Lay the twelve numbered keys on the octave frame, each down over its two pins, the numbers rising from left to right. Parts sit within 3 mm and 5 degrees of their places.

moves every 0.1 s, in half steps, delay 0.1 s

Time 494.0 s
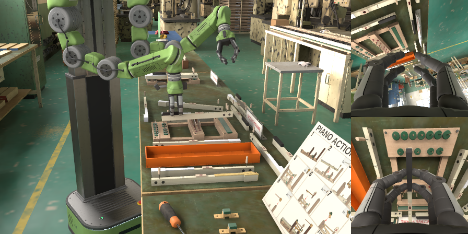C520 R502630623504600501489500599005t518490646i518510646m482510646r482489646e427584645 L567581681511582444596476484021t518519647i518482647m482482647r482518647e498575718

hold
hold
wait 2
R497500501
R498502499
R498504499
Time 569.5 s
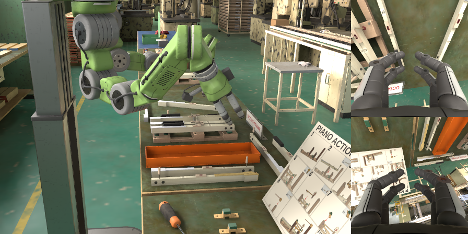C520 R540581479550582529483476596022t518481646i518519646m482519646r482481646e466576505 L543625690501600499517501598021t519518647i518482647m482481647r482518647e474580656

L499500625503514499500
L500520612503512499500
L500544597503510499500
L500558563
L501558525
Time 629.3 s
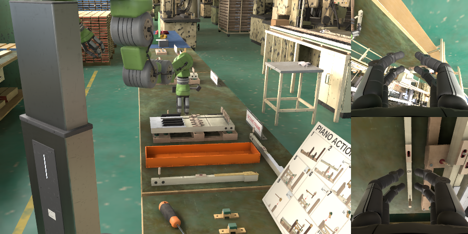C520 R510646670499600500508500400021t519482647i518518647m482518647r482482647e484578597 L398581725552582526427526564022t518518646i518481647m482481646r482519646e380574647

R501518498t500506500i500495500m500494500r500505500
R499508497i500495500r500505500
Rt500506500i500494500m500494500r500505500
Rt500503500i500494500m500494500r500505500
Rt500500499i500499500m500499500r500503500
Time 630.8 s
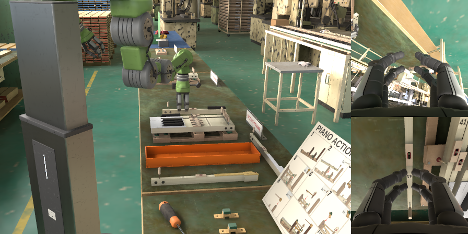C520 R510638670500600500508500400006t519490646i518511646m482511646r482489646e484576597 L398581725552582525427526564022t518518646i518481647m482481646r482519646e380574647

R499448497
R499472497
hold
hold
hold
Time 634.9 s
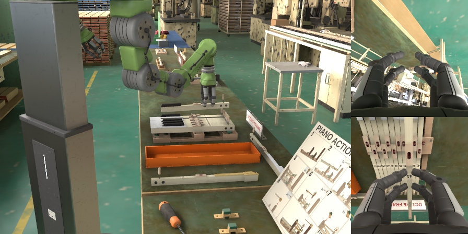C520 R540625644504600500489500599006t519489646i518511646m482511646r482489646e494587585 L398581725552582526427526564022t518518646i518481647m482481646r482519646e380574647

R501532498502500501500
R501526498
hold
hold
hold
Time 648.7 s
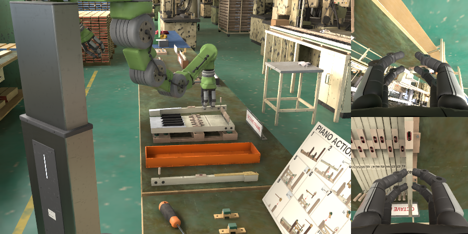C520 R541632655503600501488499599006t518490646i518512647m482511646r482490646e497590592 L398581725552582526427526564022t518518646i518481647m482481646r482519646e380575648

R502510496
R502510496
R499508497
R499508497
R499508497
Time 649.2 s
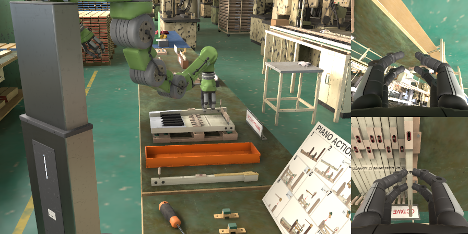C520 R541635655503600501488499599006t518490646i518511647m482511646r482490646e497591592 L398581725552582526427526564022t518518646i518481647m482481646r482519646e380575648

R499508497
R499508497
R499510497
R500510496
R500508496
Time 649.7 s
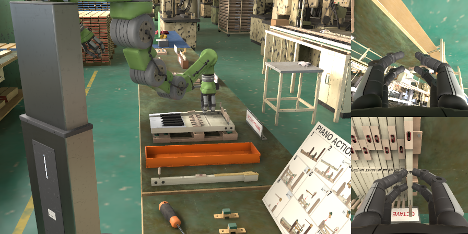C520 R541638655503600501488499599006t518490646i518512647m482511646r482490646e497592591 L399581725552582526427526564022t518518646i518481647m482481646r482519646e380575648

R499506497
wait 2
R501500498t500521489i500468481m500470482r500529483
Rt500508497i500488495m500489495r500511496
Rt500499500i500501500m500501500r500500501
R499500497t500499500i500501500m500501500r500499500
Rt500498500i500501500m500501500r500499500
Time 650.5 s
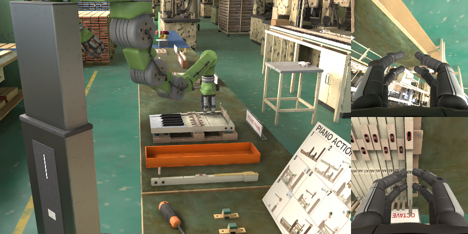C520 R541639655503600501489499599009t518488647i518513647m482513646r482488647e497592591 L398581725552582526427526564022t518518646i518481647m482481646r482519646e380575648

Rt500498500i500501500m500501500r500498499
Rt500494500i500505500m500505500r500495500
Rt500492500m500506500r500493500
Rt500492500i500504499m500504500r500495500
Rt500493500r500498500
hold
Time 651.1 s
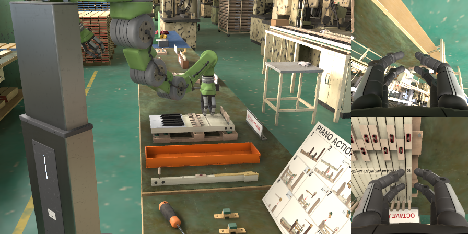C520 R541639655502600501488499599021t518482646i518518647m482519647r482481646e497592591 L398581725552582526427526564022t518518646i518481647m482481646r482519646e380575648

Rt500498500
Rt500499501
Rt500500501
hold
R501494498t500496501i500504500m500505500r500495500
R501464498501500498500t500488500i500510500m500510500r500490500
R502430501504500496500t500483500i500515500m500515500r500485500
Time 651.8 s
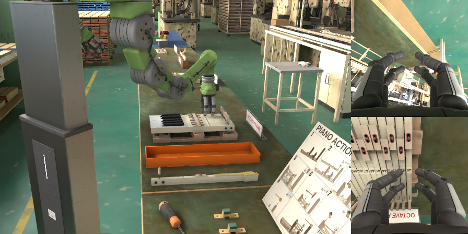C520 R541638655502600501489499599028t518477647i518521646m482521647r482479646e497592591 L398581725552582526427526564022t518518646i518481647m482481646r482519646e380575648

R508406515515500488500t500486500i500516500m500515500r500485500
R515394532529500479500t500493500i500511500m500511500
R517398542538500470500
R519408546542498465500
R519414546545498464500
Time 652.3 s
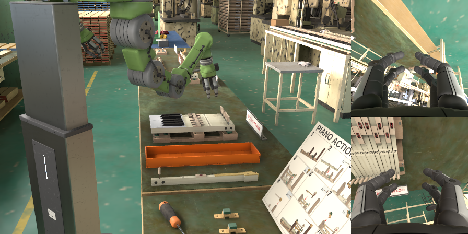C520 R544613663521595523486479597060t518462647i518538646m482537647r482463646e495590592 L398581725552582526427526564022t518518646i518481647m482481646r482519646e380575648

R517414542548500464500
R511414535548500464500
R506420528545500464500
R502434519538500470500
R499452511529500479500
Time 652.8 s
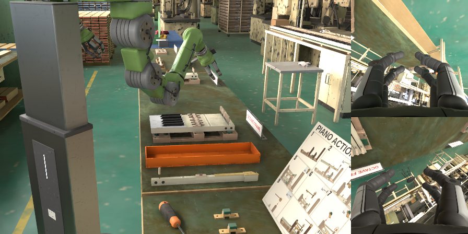C520 R548591675547567557474448582060t518462647i518538646m482538647r482463646e490597587 L398581725552582525427526564022t518518646i518481647m482481646r482519646e380575648

R500474504515500488500
R500490500
hold
hold
hold
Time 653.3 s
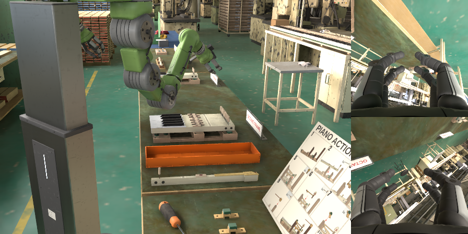C520 R548586676552557563470443577060t518462647i518538646m482538647r482462646e487599585 L398581725552582525427526564022t518518646i518481647m482481646r482519646e380575648

hold
hold
hold
hold
hold
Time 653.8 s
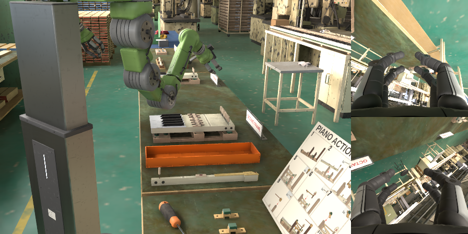C520 R548586676552557563470443577060t518462647i518538646m482538647r482462646e487599585 L398581725552582526427526564022t518518646i518481647m482481646r482519646e380575648

hold
hold
hold
hold
hold
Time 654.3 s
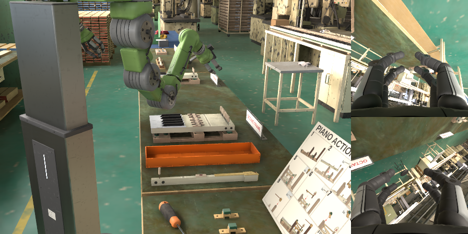C520 R548586676552557563470443577060t518462647i518538646m482538647r482462646e487599585 L398581725552582526427526564022t518518646i518481647m482481646r482519646e380575648

done
